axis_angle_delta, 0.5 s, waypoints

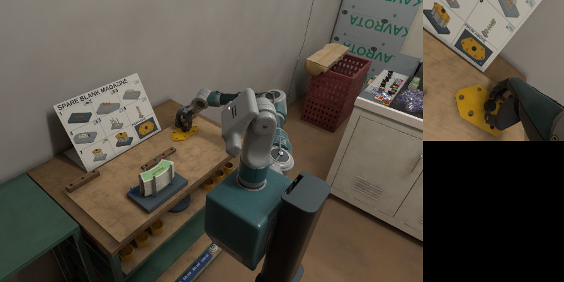R 644 -392 43, -1 0 -100, 100 -1 -1, 33, tips 15 23 124, 24 70 125, 6 71 125, -10 40 66, -22 39 60. Base. Camera -206 537 936, 47 -64 -61, -78 -62 5

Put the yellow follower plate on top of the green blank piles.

position: -0.1 -0.1 -0.5; rotation: -0.41 -0.65 -0.64 0.1; gripper: 1.0; thumb: 0.0 0.7 -0.1; index: 0.0 -0.7 -0.1; middle: 0.0 -0.7 -0.1; ring: 0.0 0.0 -0.1; little: 0.1 0.0 -0.1
base: 0.0 0.0 0.0
